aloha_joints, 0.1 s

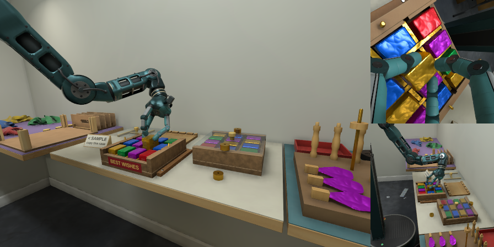R joints 28 30 75 -38 -101 -165, 367 -269 98, -63 4 -77, -33 89 32, 28, tips 0 -27 152, 11 6 147, -24 14 152. Torso joints 708. Base. Camera -111 -645 261, 88 42 -21, 42 -91 -4
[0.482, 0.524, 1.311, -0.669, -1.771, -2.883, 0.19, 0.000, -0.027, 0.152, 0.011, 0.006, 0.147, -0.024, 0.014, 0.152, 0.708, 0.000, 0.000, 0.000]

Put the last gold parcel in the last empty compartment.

[0.482, 0.520, 1.287, -0.665, -1.750, -2.866, 0.09, 0.000, -0.016, 0.148, 0.010, 0.006, 0.147, -0.009, 0.006, 0.146, 0.708, 0.000, 0.000, 0.000]
